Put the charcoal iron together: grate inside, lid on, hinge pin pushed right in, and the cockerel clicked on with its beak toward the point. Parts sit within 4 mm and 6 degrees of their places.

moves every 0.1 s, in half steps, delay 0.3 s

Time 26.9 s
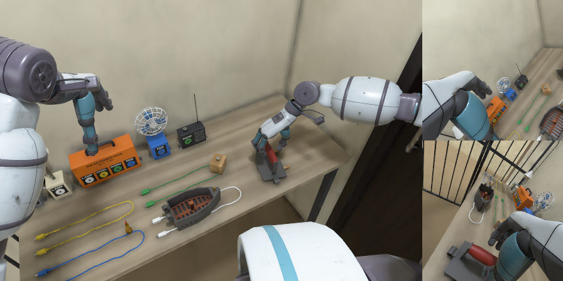C547 R546708427500600500402500479044t522526653i533589654m509590654e662631375 L430609365500600500508500400119t521514652i530370654m506370654e399631262

R502506500t499504500i500496500m500496500
Rt499504500i500496500m500496500
Rt500504500i500496500m500496500
Rt500504500i500496500m500496500
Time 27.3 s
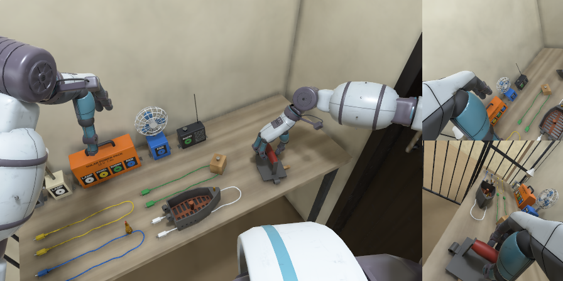C547 R546712427500600500402500479034t522530653i533584654m509585654e661633375 L430609365500600500508500400119t521514652i530370654m506370654e399631262

Rt500504500i500501500m500496500
Rt500504500m500501500
Rt500501500i500498500m500499500
Rt501509498i500493499m500496499
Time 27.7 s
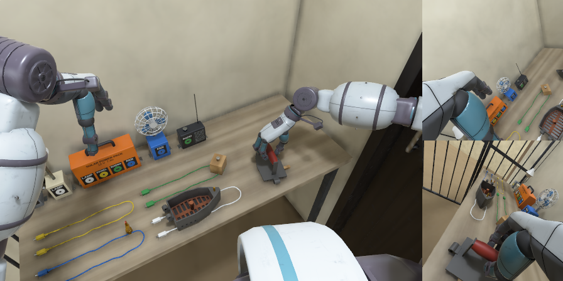C547 R546712427500600500402500479027t521535653i533582655m509581654e661633375 L430609365500600500508500400119t521514652i530370654m506370654e399631262

Rt501516495i499490498m499491497
Rt502520494i499489497m499490496
hold
Rt502520494i498488497m500489496
R500496500
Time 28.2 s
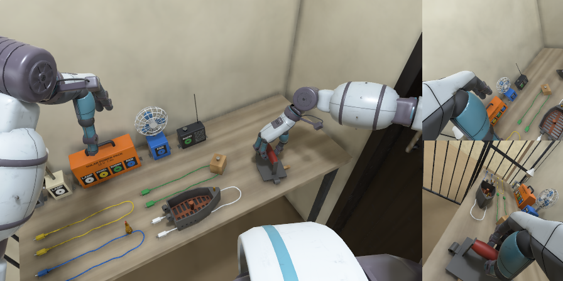C547 R546712427500600500402500479023t522538653i534580655m509581654e661633375 L430609365500600500508500400119t521514652i530370654m506370654e399631262

R500488500
R496474499500504500500
R486452492500512500500
R470432481500522500500
R447428463500534500500e510452510
R424434448500542500500e497448517
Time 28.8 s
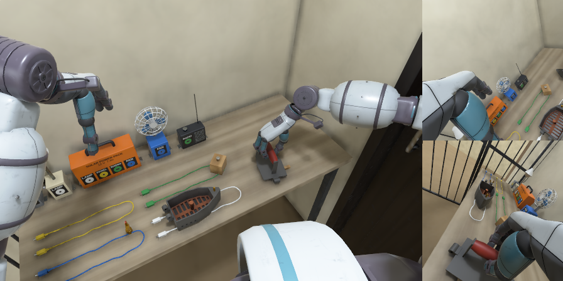C547 R546708427500600500402500483023t522537653i533580655m510580654e662631375 L430609365500600500508500400119t521514652i530370654m506370654e399631262

R410442441500546502500e481452522
R406446439500546502500e467462522
R406450437500544502500e453476522
R403452436500546502500e439492523
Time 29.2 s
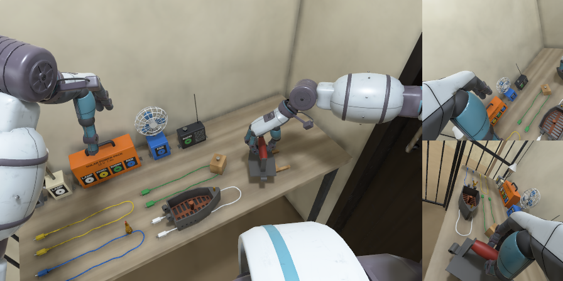C547 R532695418501600500401501510023t522537653i533580655m510580654e661621378 L430609365500600500508500400119t521514652i530370654m506370654e399631262

R403460432498546502500e425508521
R399462433498546502500e410516520
R399464435500546500500e396518518
R397472433500546500500e381520515
